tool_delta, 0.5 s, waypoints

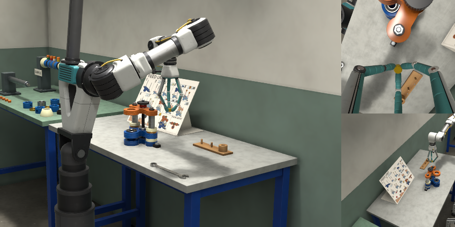R 2 463 2302, 1 100 0, 80 0 60, 14, tips 0 -14 199, 12 7 199, -11 7 199. Base. Camera 644, 0 21 98, 100 -1 0

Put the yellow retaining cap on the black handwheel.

R616465448500500500487t500510497i488491495m512492495 B500500500
